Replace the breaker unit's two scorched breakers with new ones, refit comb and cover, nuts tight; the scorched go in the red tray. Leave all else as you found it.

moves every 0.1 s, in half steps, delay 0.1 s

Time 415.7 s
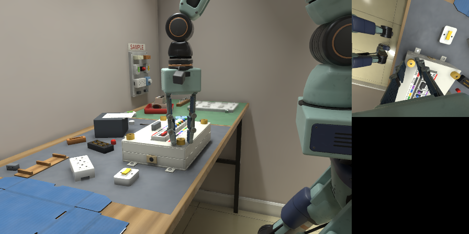C514 R500557426500600500403500478034e553417419

R498500500500384500500e503502534
R500500500500382500500
R500500500498382500500
R500502500498380500500
R500502500500384500500
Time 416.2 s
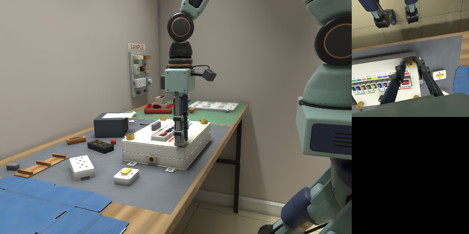C514 R500557426500600500488500401034e554418428

R500500500500384500500
R500500500500380500500
R498500500498380502500
R500500500498384500500
R500500500500382500500
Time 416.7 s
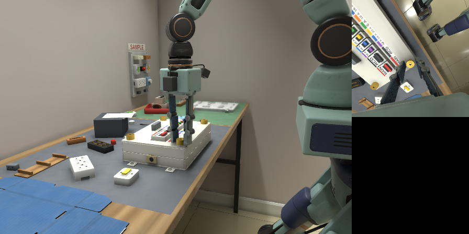C514 R500557426500600500584500445034e554419436

R500500500500384502500
R500500500498384502500
R500500500498382500500
R500500500500382500500
R500500500500384502500
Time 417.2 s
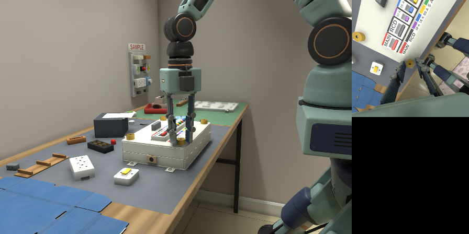C514 R500557427500600500586500551034e556422447

R500500498498382502500
R500500500498382500500e505532558
R500500500500382500500
R500502500500386502500
R500502500498406502500
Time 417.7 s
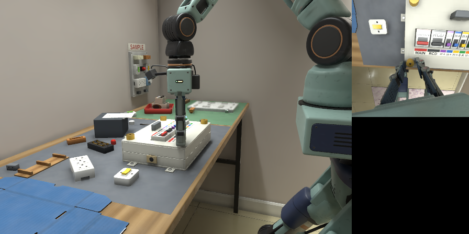C514 R500557427500600500493500600034e557430460

R500500500498428500478
R500500500500462500500
hold
R500500500500498500500
hold
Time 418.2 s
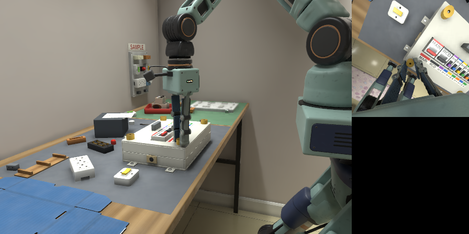C514 R500557427500600500451500587024e557434467

hold
R500500500500506500500
R500500500500532500500
R500500500500564500500
R500500500500590498500
